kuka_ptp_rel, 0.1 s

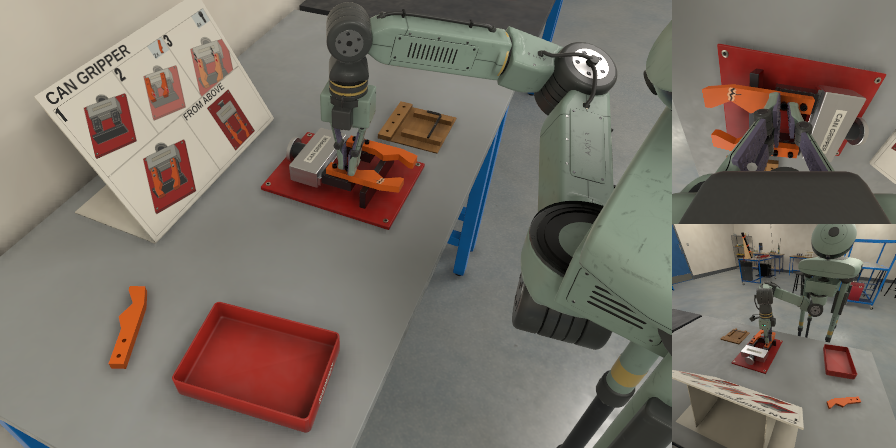R joints 72 105 -74 107 110 -100 -73, 662 -119 84, 0 0 -100, 93 37 0, 9. Torso joints 590. Base. Camera 185 507 712, 44 -55 -71, -79 -62 -2

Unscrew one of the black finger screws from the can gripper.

PTP_REL {A1 0.22, A2 0.48, A3 -0.50, A4 0.15, A5 0.39, A6 0.57, A7 5.88}
GRIP(6.4)
